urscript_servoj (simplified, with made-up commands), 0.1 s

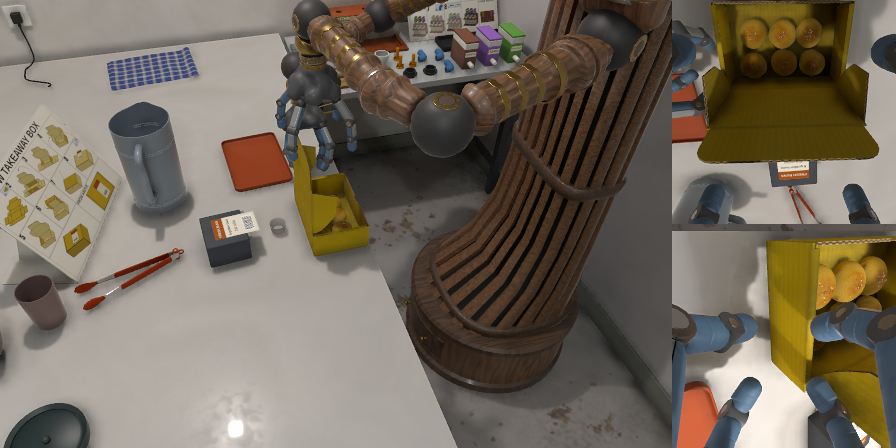R joints 60 56 -95 102 82 -70 -7, 633 -129 837, 0 56 -83, 70 59 40, 67, tips 0 -43 179, 43 0 179, 0 43 179, -43 0 179. L joints 26 86 -86 102 86 -97 31, 645 19 1053, 0 3 -100, -71 70 2, 180, tips 0 99 178, 100 0 179, 0 -100 179, -100 0 179. Torso joints 353. Base. Camera 876 1126 1836, -18 -70 -69, -97 25 0
right: servoj([1.0474, 0.9741, -1.6513, 1.7752, 1.4280, -1.2282, -0.1286])
right: rq_move(168)
right: set_thumb([0.000, -0.043, 0.179])
right: set_index([0.043, 0.000, 0.179])
right: set_middle([0.000, 0.043, 0.179])
right: set_ring([-0.043, 0.000, 0.179])
left: servoj([0.4566, 1.5007, -1.4929, 1.7889, 1.5039, -1.6874, 0.5489])
left: rq_move(21)
left: set_thumb([0.000, 0.099, 0.178])
left: set_index([0.100, 0.000, 0.179])
left: set_middle([0.000, -0.100, 0.179])
left: set_ring([-0.100, 0.000, 0.179])
set_torso([0.353])
set_base([0.000, 0.000, 0.0000])

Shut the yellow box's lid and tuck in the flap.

right: servoj([1.0478, 0.9518, -1.6491, 1.7519, 1.4483, -1.2198, -0.1758])
right: set_index([0.042, 0.000, 0.179])
right: set_middle([0.000, 0.042, 0.179])
left: servoj([0.4747, 1.4826, -1.4966, 1.8040, 1.4970, -1.6770, 0.5543])
left: set_ring([-0.100, 0.000, 0.178])
set_torso([0.347])
set_base([0.000, 0.000, 0.0003])
